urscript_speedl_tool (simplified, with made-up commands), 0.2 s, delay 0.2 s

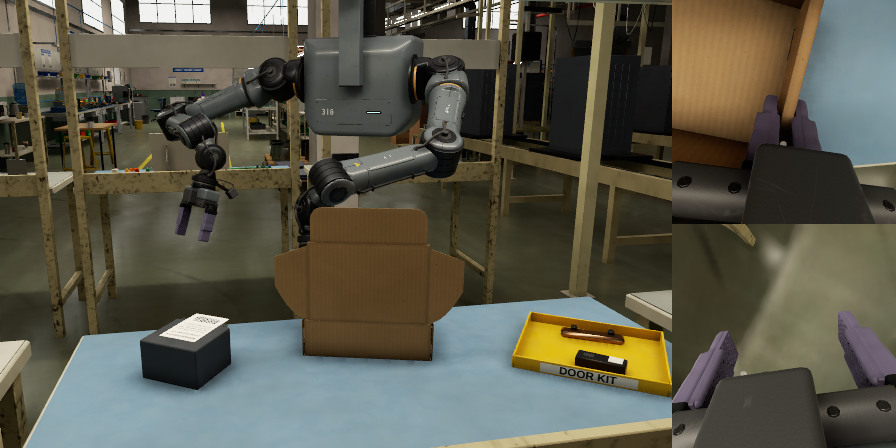R -382 382 1508, -23 94 -26, -74 0 67, 94. L -50 455 1157, -2 94 -34, -100 0 4, 13. Base. Camera 513, 0 23 97, 100 0 0

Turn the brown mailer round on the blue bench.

right: speedl(in_tool([0.000, 0.000, 0.000, 0.00, 0.00, 0.00]), a=5)
right: rq_move(0)
left: speedl(in_tool([-0.001, 0.000, 0.001, 0.00, 0.00, 0.00]), a=5)
left: rq_move(179)
set_base([0.000, 0.000, 0.00])
